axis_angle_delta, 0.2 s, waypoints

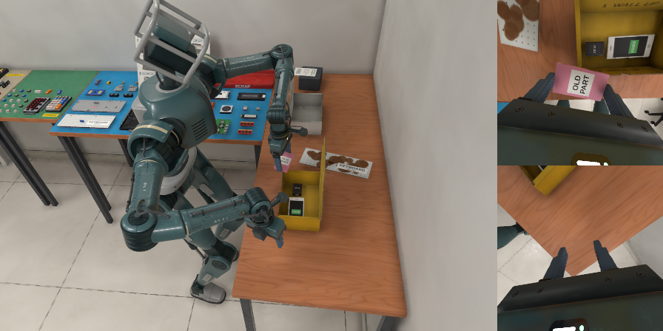R 428 -331 143, 13 11 -98, 94 -34 9, 50. L 398 36 133, 9 0 -100, -16 -99 -2, 89. Base. Camera 594 -955 1099, -23 68 -70, 97 24 -8

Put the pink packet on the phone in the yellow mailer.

right position: 0.0 0.0 0.0; rotation: 0.93 -0.33 0.15 0.1
left position: 2.5 -4.8 -0.1; rotation: -0.10 -0.40 0.91 6.0; gripper: 8.7
base: 0.0 0.0 0.0
